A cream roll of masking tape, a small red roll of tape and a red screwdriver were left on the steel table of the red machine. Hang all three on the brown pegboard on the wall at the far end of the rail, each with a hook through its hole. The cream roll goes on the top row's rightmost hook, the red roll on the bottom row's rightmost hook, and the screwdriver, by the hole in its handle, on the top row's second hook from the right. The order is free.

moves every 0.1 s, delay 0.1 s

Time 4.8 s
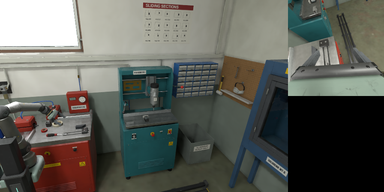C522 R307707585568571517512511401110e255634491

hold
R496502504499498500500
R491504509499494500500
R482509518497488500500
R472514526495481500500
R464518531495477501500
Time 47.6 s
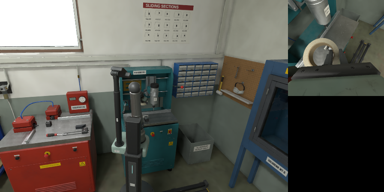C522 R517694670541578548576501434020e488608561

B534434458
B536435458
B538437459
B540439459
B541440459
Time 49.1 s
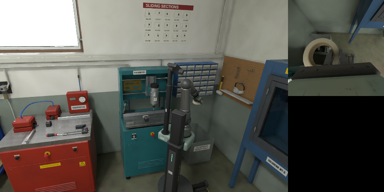C522 R677694675558578524538501407020e602608591

B540470469
B539472470
B538475471
B536478473
B533480475
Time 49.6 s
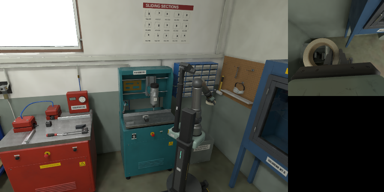C522 R718694673561578516525501403020e634608600

B531482476
B529484478
B527486480
B525488481
B522489483
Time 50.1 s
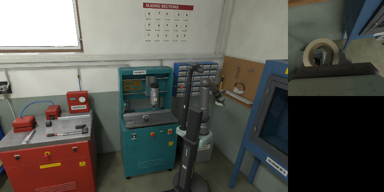C522 R740694670562578511517501402020e649608604

B519491485
B517492487
B514494489
B512495491
B509496493
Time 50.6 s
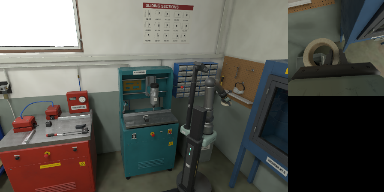C522 R755694668562578508512501401020e661608607

B507498495
B504499497
hold
hold
hold
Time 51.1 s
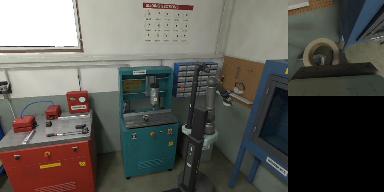C522 R760694667562578507510501401020e664608608

hold
hold
R507497502499501498500
R516492504498501496500
R528487507497502493500
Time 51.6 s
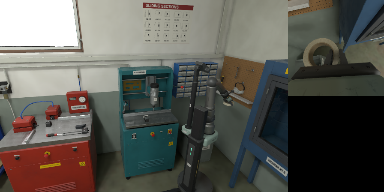C522 R762693668564577505509499400020e665608608

R537481510496503489500
R544477513496503486500
R547474515496503485500
R548472517498503484500
R548471519500503482500
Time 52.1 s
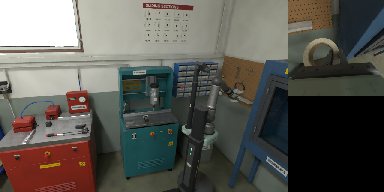C522 R787680676582558496502491400020e684608617

R546469520501502481500
R545468521502501481500
R543467523504501480500
R542467525506500479500
R540465526507498478500
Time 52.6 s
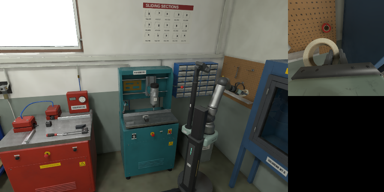C522 R809664687596529495496496400020e698612625

R538464526509497476500
R535462528511496475500
R532463529511495475500
R527465527511493476500
R521469524511493478500e528520513
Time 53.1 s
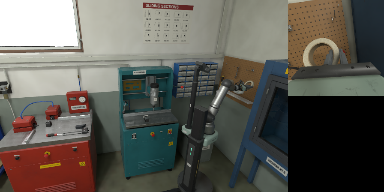C522 R829644702599485503505516401020e715620635

R514478517509494483500
R508487510506496489500
R502493505503497494500
hold
hold
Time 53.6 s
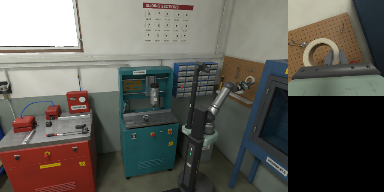C522 R835636709592462508518525405020e725628640

hold
hold
R505493492502501499500
R510487483505501498500
R515481474509501497500
R518477468511502495500
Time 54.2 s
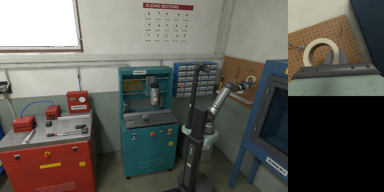C522 R837633705592461505518528406020e725628639

R519476465511502495500
R519476466511502495500
R519477469510502495500
R521482475508501496500
R524489487505500498500
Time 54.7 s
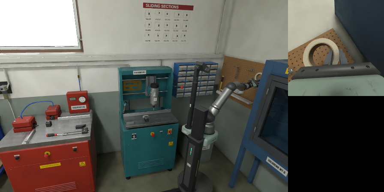C522 R849619686588452492518547413020e729629634

R526496499503500499500e521518504
R527500505
R525502505
R517506505
R509510504
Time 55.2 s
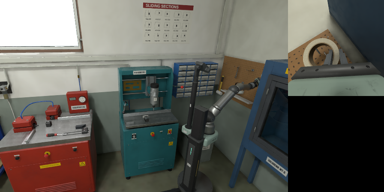C522 R862617685587452490518550415020e738638638

R505512502
R503512500
R502512500
R501509500
R500504500
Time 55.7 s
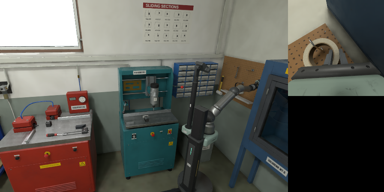C522 R865624687587451491519550415020e741642639

R500501500
hold
hold
R500500500500500500519
hold
hold
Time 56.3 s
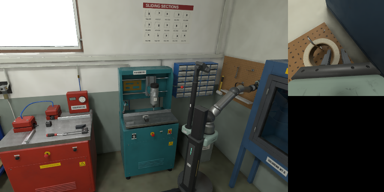C522 R865625687587451491519550415039e742642639

hold
R497500499
R492500498
R482501495
R471505493499501501500
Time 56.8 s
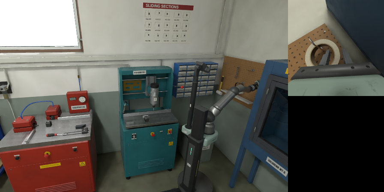C522 R861626686587452491519550415039e739638638

R463510494497502505500e474472487
R460518498494504512500e470472488
R460525500491506518500e466472491
R459530501488507523500e464474493
R458534499486507526500e464477491
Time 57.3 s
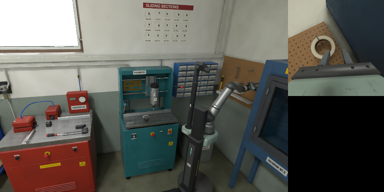C522 R842635684594469489503542409039e725626633

R457536495487505527500
R456536492489503526513
R455535491490502524500
R455535490491500523523
R455535489492498522500
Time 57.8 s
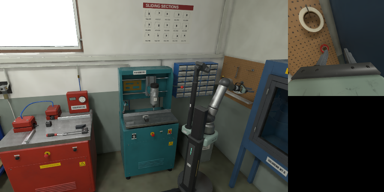C522 R815656679598516485483513402062e702613625

R454534488494497522500
R454534489495496521500
R454534489497495520500
R453533490498494520500
R453532491498493519500
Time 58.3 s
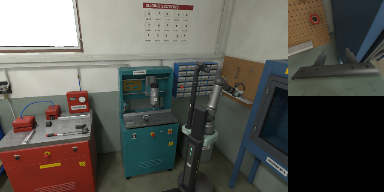C522 R791673673587548490489499401062e687609618

R452531492499493518500
R452531493501492518500
R453529494502491517500
R461524495502493514500
R472517497502495510500
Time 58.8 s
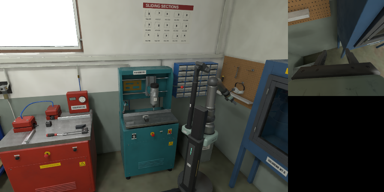C522 R765690668568573502505497400062e668608611

R484510498502497506500
R494504499
R499501500500500501500
hold
hold
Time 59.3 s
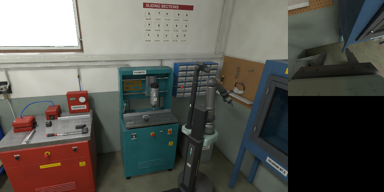C522 R759694668563578506509500400062e664608608

B499500501
B497501503
B495502506
B493503509
B490504513
R500500500 B487505516
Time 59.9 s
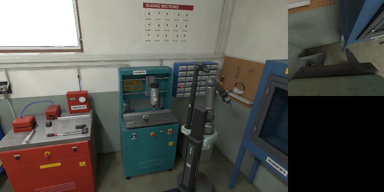C522 R755694669562578507511500401062e660608607

B485506519
B482508522
B480510525
B477511528
B474513531
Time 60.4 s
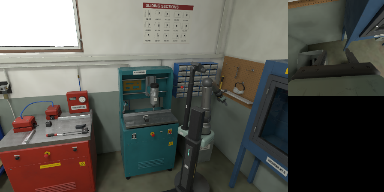C522 R741694673562578512519500402062e652608605

B472515534
B470517537
B467520539
B465523541
B463526543
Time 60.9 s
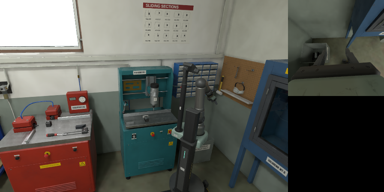C522 R712694679559578520532500405062e633608599

B461529546
B459533548
B458536550
B458539551
B458543553
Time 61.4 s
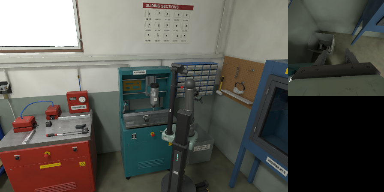C522 R668694685555578530549500413062e606608592

B458547554
B457551556
B458554557
B460557557
B462560558
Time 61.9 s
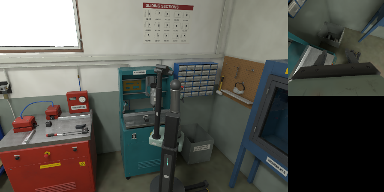C522 R606694686546578542568500426062e562608580

B464563559
B467565559
B470567559
B472568559
B476569559
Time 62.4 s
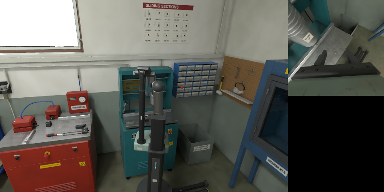C522 R540694681535578552583500444062e522608569

B480570559
B483569558
B486568557
B490567557
B493566556
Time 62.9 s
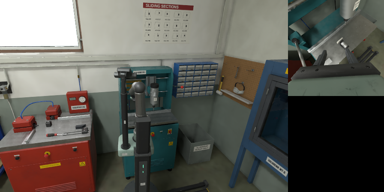C522 R482694672524578558592500462062e491608560

B496563554
B499561553
B501558551
B504555549
B506552548
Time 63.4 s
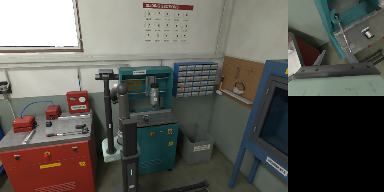C522 R425694658511578562598500482062e457608550

B507548546
B508545544
B509541541
B510538538
B510534536
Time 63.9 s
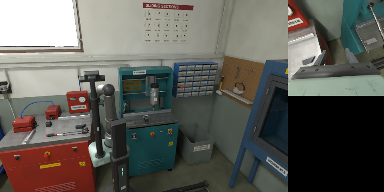C522 R380694643500578563600500500062e431608543

B510531534
B509527531
B509524528
B509521525
B508518522
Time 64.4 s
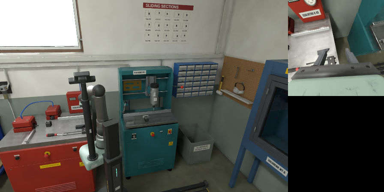C522 R349694630492578562599500514062e412608537

B507515519
B506513516
B505510513
B504507510
B502505507
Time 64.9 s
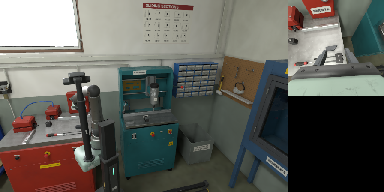C522 R336694624488578562598500520062e405608535

hold
hold
hold
hold
R499501499
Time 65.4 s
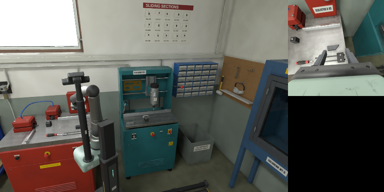C522 R334694623487578561598500521062e405608535

R497506499498497497500
R494513498495492495500
R489521497491487492500
R484528496489483490500
R479532497490480490500
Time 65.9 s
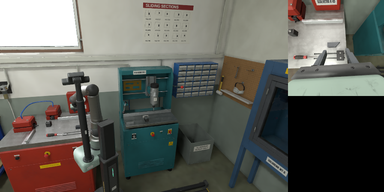C522 R331701621487585551593493536062e400608544

R476533498491478491500
R470533503494476493500
R464533510498475496500
R459531515503475500500
R455527517507476503500
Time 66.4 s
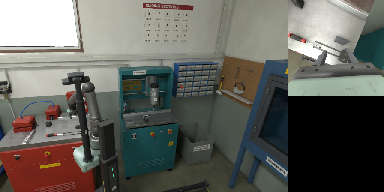C522 R316718623482592536571487570062e387610561

R450523515509476507500
R447519512509477510500
R446517503507476513500
R446515492505475514500
R451514480501475514500e479517520
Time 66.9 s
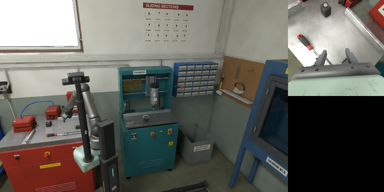C522 R288731629454582533535482592062e371619577

R457515470497474513500e485518526
R467514466494476511500e492519530
R477513464492479508500e497518529
R486511466492483506500e499516524
R491511471493486504500
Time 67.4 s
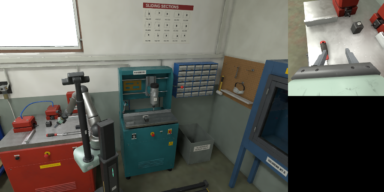C522 R267740611428570498490493599062e363630593

R492515478495489502500
R490521484496493501500
R490521490
R493518496
R496510499
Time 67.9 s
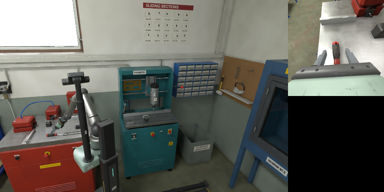C522 R262749602428567482477500597062e358638599

hold
hold
hold
hold
R499503499496499499486
R497507498492499498500
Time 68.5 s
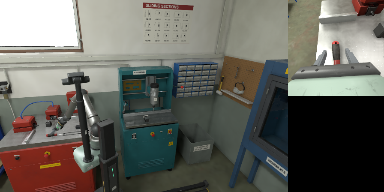C522 R261752602428567483477500597062e356640600

R495513497492499498500
R494517496494499499500
R494517497
R496514498499500500500
R498507499
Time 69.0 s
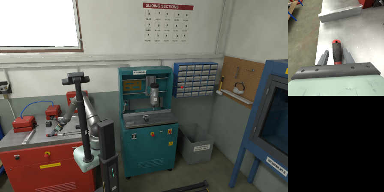C522 R258760600430566474475512596048e352648605

hold
hold
R500500500
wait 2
R500500500500500500460
R500500500500500500460
